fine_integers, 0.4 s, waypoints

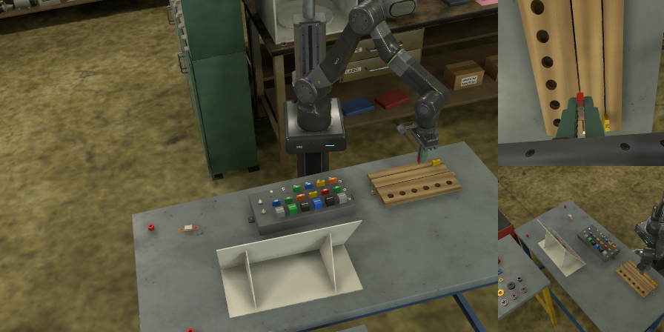R 452 360 118, 0 0 -100, -97 -24 0, 8. Base. Camera 1976 -102 1406, -76 -8 -64, -2 100 -9
45151,36045,11780,-24714,19351,32,785,0,0,0

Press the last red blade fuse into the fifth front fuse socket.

47559,21043,11964,-24758,19383,4,0,-16,-14,0
